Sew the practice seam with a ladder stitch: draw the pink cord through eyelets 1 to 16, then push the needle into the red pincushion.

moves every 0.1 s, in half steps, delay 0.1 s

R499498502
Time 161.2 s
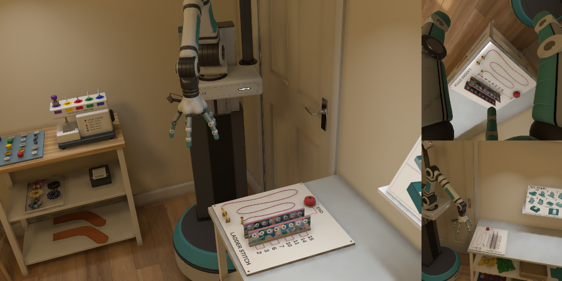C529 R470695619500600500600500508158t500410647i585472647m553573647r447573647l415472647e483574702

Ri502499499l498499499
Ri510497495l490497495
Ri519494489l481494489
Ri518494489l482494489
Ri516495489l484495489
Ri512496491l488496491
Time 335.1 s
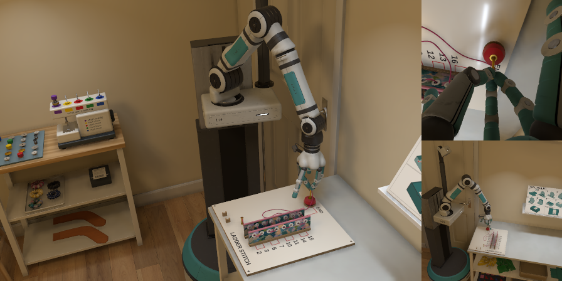C529 R575754603497600492590499456000t500495646i599468640m505508648r494507648l403468641e541607650

Rl503501501
Ri498501501l501500500
R497510500i499501501l501501501
R497504500i499501500l504501502
R499500502l503501501
R499496502l501500500
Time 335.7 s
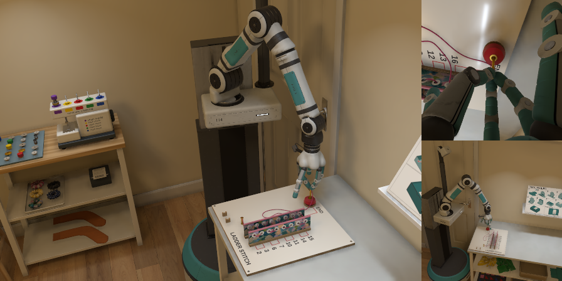C529 R575754603497600492590500456000t500495646i594470643m505508647r494507648l406470643e541606650

R498494499i497501501l501501500
Ri496501502l503501501
hold
hold
R500498500t500527480i500499500m484477481r517478480l499500500
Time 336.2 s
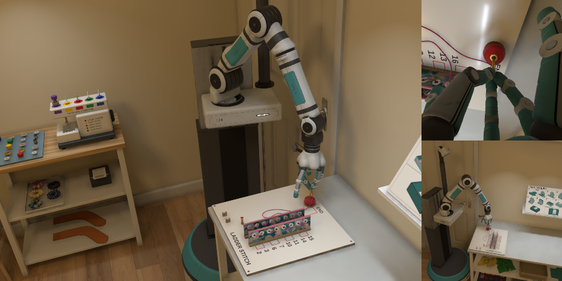C529 R575754602496600493590500456000t500495646i589471645m505507647r494507648l411471645e541606651

Rt500516488i508497496m490485488r511485487l492497496
R499500502t500500496i513496492m499497495r502498495l484495491
Rt500490500i521493485m504505499r497505498l483494488
Rt500490501m504506500r497507500l484495488
Rt500491501i510497492m504506501r496507501
Rt500497501i505499496m502503501r498503501
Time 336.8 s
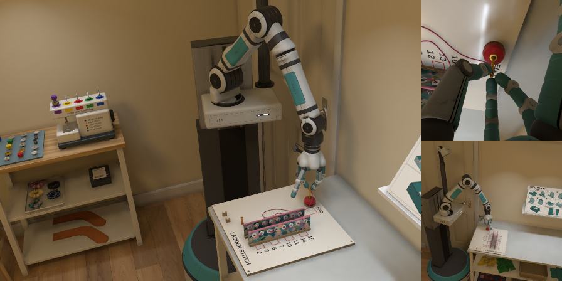C529 R575754602497600492590500456012t500485646i610464632m508511646r492511646l390464632e541606650

Rm500501500
Rt500501500i501500499r500499500
Rt500501500
R499494502t500499500m501501500r499501500
R499474502t500495500m503504500r497504500
R492452504500502500500t500492500m505507500r495507500
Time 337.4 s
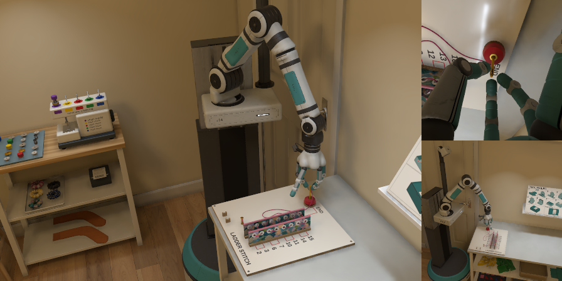C529 R575753602496600492590500456017t500483647i613464629m510514646r490513646l387463629e541606651

R470432512504516498500t500490500m506509500r494509500
R447418522507528498500t500490500m506508500r494509500
R435412527507534495500
R434416529507536495500
R446434523507530498500
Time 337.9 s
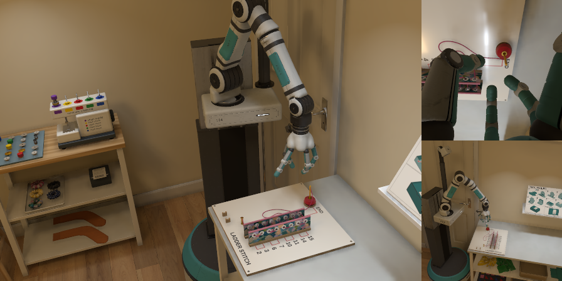C529 R564732607499600497578499437043t500470647i613463629m517524646r483524646l387464629e527594662

R464456517504520498500
R481478508503510500500
R493492502
hold
hold
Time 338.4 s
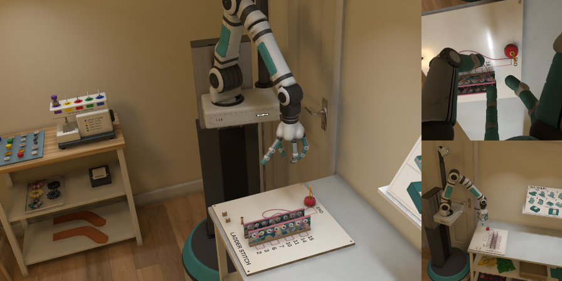C529 R557724610499600500569500428044t500469647i613463629m517524646r482525646l387464629e519589671

hold
hold
hold
hold
hold
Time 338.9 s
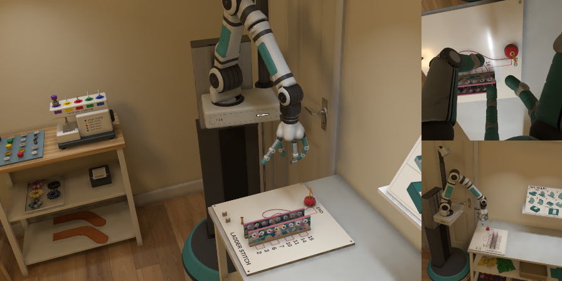C529 R557724610499600500569501428044t500469647i613463629m517524646r482525646l387464629e519589670

hold
hold
hold
hold
hold
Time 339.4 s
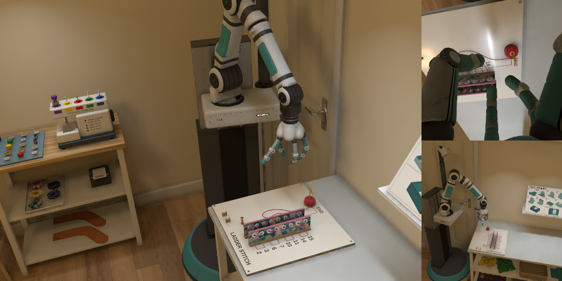C529 R557724610499600500569501428044t500469647i613463629m517524646r482525646l387464629e519589670

done
